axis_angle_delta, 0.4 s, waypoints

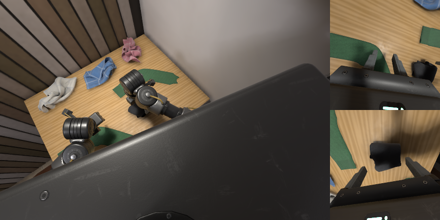R 437 -24 900, 4 5 -100, -91 -41 -6, 110. L 419 195 917, 42 4 -91, 29 -95 9, 42. Base. Head -24 68. Camera 102 -23 1572, 34 -15 -93, -41 -91 0

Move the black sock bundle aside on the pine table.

right position: 0.3 -0.2 -0.8; rotation: -0.07 0.31 -0.95 10.1
base: 0.0 0.0 0.0
